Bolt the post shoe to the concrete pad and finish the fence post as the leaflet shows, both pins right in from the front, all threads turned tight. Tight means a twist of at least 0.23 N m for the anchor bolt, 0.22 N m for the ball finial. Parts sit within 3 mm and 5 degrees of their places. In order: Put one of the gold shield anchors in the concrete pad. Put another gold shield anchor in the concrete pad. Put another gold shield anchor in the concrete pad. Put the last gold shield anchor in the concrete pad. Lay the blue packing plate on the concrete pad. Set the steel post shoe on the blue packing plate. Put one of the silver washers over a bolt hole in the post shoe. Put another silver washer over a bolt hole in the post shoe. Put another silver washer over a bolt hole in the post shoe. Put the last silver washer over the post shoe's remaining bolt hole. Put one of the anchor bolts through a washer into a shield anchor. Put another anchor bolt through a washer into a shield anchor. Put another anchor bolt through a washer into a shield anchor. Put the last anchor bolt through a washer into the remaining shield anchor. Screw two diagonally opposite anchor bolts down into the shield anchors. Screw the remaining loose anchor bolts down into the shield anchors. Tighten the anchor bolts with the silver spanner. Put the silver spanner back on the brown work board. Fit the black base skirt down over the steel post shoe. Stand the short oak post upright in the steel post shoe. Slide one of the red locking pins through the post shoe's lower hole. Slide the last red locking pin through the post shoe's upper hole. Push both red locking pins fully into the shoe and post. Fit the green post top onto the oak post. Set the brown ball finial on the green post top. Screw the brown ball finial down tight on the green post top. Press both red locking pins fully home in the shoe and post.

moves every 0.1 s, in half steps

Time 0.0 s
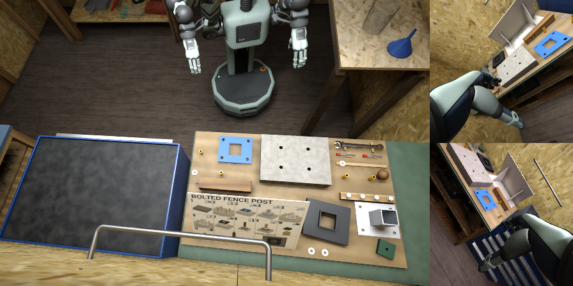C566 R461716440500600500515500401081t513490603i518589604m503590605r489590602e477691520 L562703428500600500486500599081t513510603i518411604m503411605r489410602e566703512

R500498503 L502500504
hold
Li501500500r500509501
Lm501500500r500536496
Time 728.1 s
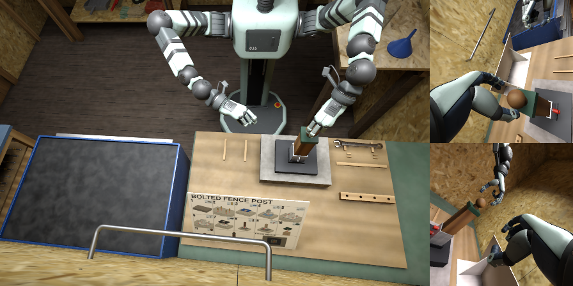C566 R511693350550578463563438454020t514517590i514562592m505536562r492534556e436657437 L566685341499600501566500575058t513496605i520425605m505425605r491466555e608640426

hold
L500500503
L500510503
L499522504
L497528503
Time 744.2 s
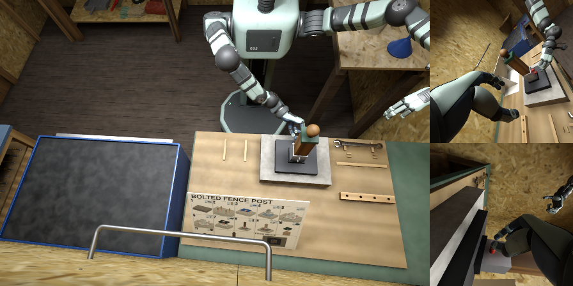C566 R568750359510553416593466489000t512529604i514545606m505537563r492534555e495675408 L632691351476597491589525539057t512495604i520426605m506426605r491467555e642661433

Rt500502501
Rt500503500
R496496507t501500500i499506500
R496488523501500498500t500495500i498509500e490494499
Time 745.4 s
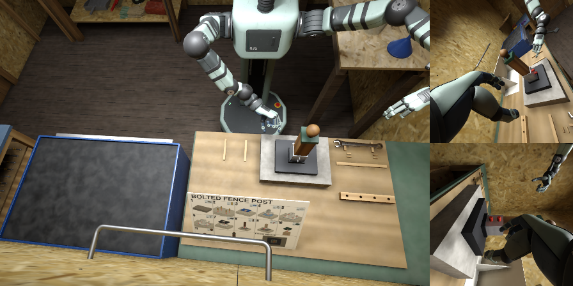C566 R536742365511571430590463476036t513506605i513573605m505537563r492534555e466661416 L632691351476597490589525539057t512495604i520426605m506426605r491467555e642661433

R395482505524504494500
R395482505522504493500
R397482503522506493500
R397482503524506494500
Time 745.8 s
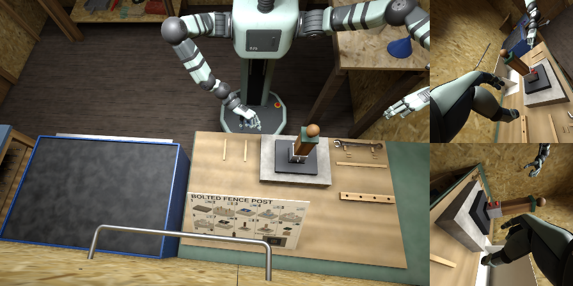C566 R516739367512580441587463468048t512498605i513580605m505537563r492534555e448655428 L632691352476597490589526539057t512495604i520426605m506426605r491467555e642661433

R397482503522504496500e438490560
R395482502522504496500e442496558
R397482503524506494500
R397484503524506494500
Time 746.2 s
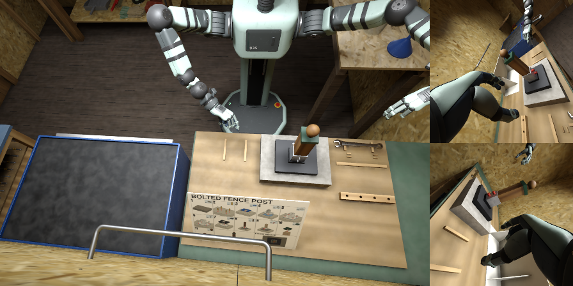C566 R490735368515589458584466457048t513498605i513581605m505537563r492534555e435653442 L632691352476597490589526539057t512495604i520426605m506426605r491467555e642661433

R395484502524506494500
R395482502524504494500
R400482503521504494500
R411486502520504496500
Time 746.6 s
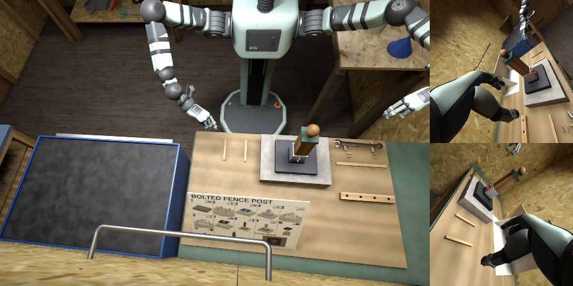C566 R468732369518594473580470449048t513498605i513581605m505537563r492534555e429655451 L632691352476597490589526539057t512495604i520426605m506426605r491467555e642661433

R424488503517504496500
R435490502514504496500
R451492502511502496500
R475496502
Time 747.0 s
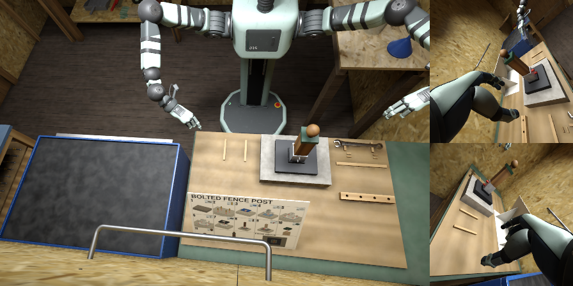C566 R454730370521596482578473444048t513498605i513581605m505537563r492534555e426657453 L632691352476597490589525539057t512495604i520426605m506426605r491467555e642661433

R493498502502500501500
hold
L500500503499500502500
hold
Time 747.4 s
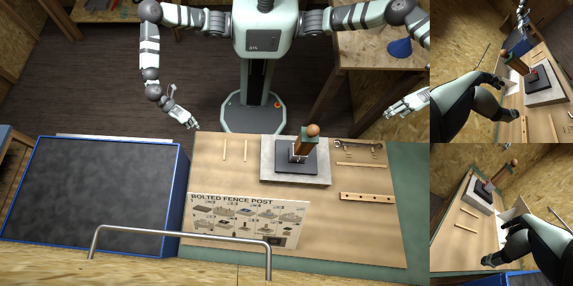C566 R452730370521596484578474444048t513498605i513581605m505537563r492534555e426657453 L632691352476597490589526539057t512495604i520426605m506426605r491467555e642661433

L499498504
hold
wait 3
R502498501
hold
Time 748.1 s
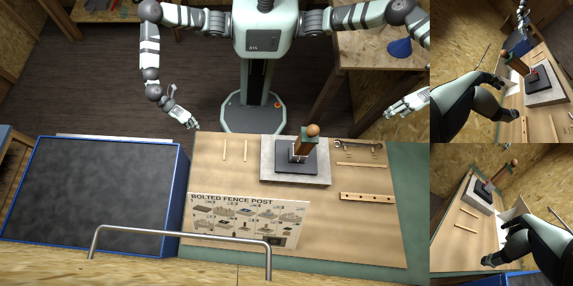C566 R452730370520596484578474444048t513498605i513581605m505537563r492534555e426657453 L632691352476596490588526538057t512495604i520426605m506426605r491467555e642661433

hold
R500500503
hold
hold
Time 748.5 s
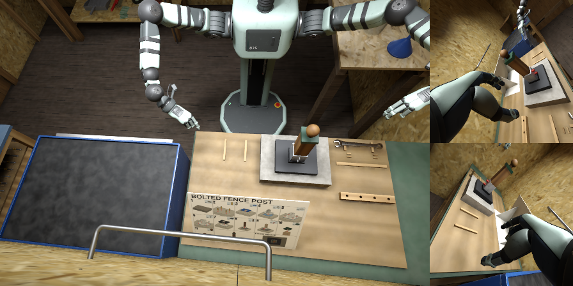C566 R453730370520596484578474444048t513498605i513581605m505537563r492534555e426657453 L632691352476596490588526538057t512495604i520426605m506426605r491467555e642661433

hold
hold
hold
hold
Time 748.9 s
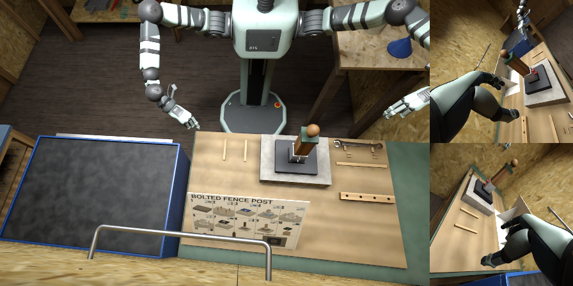C566 R453730370520596484578474444048t513498605i513581605m505537563r492534555e426657452 L632691352476596490588526538057t512495604i520426605m506426605r491467555e642661433

done
